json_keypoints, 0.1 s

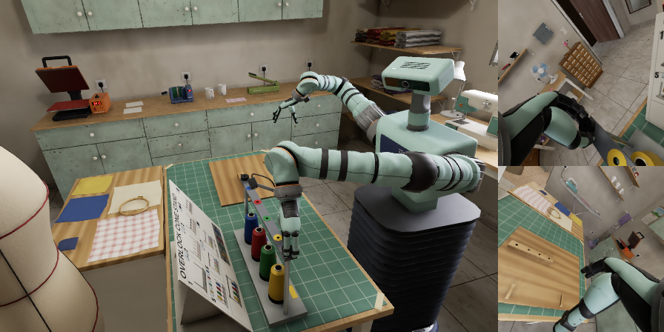R 401 -401 1140, 0 0 -100, 91 -42 0, 81, tips 13 -10 103, 18 89 104, 3 90 105. L 631 349 1120, 0 0 -100, -6 -100 0, 24, tips 12 -21 105, 20 -57 105, 5 -57 106. Base. Camera 792 816 1607, -15 -86 -48, -98 19 -4
{"right": {"points": [400.8, -400.7, 1260.5, 354.9, -379.8, 1140.5, 446.1, -422.3, 1140.4], "thumb": [12.6, -10.3, 103.3], "index": [17.8, 89.0, 104.3], "middle": [3.4, 89.6, 105.3]}, "left": {"points": [631.1, 348.6, 1240.3, 629.9, 327.1, 1120.2, 632.6, 370.6, 1120.4], "thumb": [11.6, -20.9, 104.8], "index": [20.1, -57.1, 105.2], "middle": [5.2, -56.9, 106.1]}, "base": [0.0, 0.0, 0.000]}

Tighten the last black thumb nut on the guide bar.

{"right": {"points": [400.2, -399.3, 1261.2, 354.4, -378.6, 1141.2, 445.6, -421.0, 1141.2]}, "left": {"points": [630.9, 350.0, 1238.9, 626.0, 337.1, 1118.9, 636.0, 363.6, 1119.0], "thumb": [12.6, -27.9, 102.8], "index": [20.1, -56.1, 104.1], "middle": [5.2, -52.9, 104.1]}, "base": [0.1, -0.1, 0.000]}
